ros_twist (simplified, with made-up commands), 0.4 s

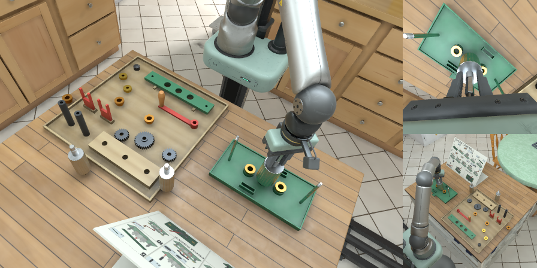R 490 358 131, 0 0 -100, 70 -72 0, 27. Base. Camera 924 331 718, -54 -25 -81, -54 84 10

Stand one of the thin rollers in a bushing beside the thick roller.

twist: {linear: {x: 0.002, y: 0.001, z: 0.035}, angular: {x: 0.00, y: 0.00, z: 0.00}}
gripper: {position: 0.027}
cmd_vel: {linear: {x: 0.000, y: 0.000}, angular: {z: 0.000}}
